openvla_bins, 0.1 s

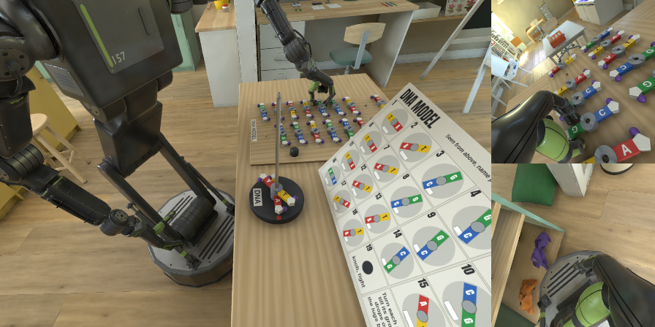R -266 248 856, 58 -19 79, 18 98 10, 96, tips 15 -12 123, 21 106 124, 4 106 125, -13 107 122, -28 104 102. L 292 -240 880, 9 75 65, -100 6 7, 29, tips 15 -25 124, 24 -69 125, 7 -69 125, -10 -40 66, -22 -39 60. Base. Camera 1307, -8 -70 -71

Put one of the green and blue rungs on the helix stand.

128 128 128 128 128 128 255 128 128 128 128 128 128 128 128 128 128 128 128 128 128 128 128 128 128 128 128 128 44 128 124 128 128 132 128 128 132 128 128 128 128 128 128 128 128 128 128
